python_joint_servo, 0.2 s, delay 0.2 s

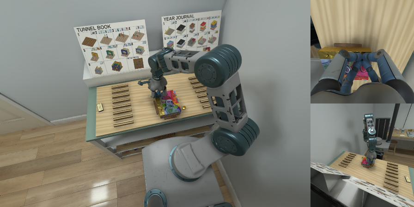R joints 75 -106 34 92 0 54 70, 473 57 88, 1 0 -100, 77 -64 1, 6, tips 0 -12 155, 13 0 155, 0 13 155, -13 0 155. Torso joints 580. Base. Head -10 58. Camera 6 151 738, 52 -9 -85, -17 -99 0
arm.servo_j([1.315, -1.849, 0.595, 1.606, 0.008, 0.935, 1.225])
arm.gripper.move(0.006)
arm.move_thumb(0.000, -0.012, 0.155)
arm.move_index(0.013, 0.000, 0.155)
arm.move_middle(0.000, 0.013, 0.155)
arm.move_ring(-0.013, 0.000, 0.155)
torso.move(0.580)
base.move(0.000, 0.000, 0.000)
head.move(-0.173, 1.013)

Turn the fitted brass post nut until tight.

arm.servo_j([1.308, -1.846, 0.591, 1.612, 0.014, 0.933, 1.243])
arm.gripper.move(0.000)
arm.move_thumb(0.000, -0.005, 0.152)
arm.move_index(-0.001, 0.000, 0.147)
arm.move_middle(0.000, -0.001, 0.147)
arm.move_ring(0.000, 0.000, 0.148)
